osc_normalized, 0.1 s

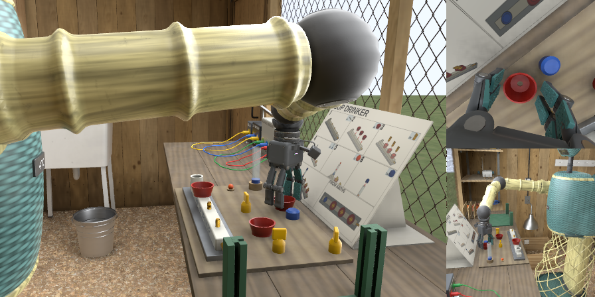R 709 258 39, 0 0 -100, -80 -60 0, 71. Base. Camera 368 -652 374, 19 96 -21, 98 -19 1

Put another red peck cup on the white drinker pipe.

[0.001, -0.003, -0.001, 0.000, 0.000, 0.000, 0.06, 0.000, 0.000, 0.000]
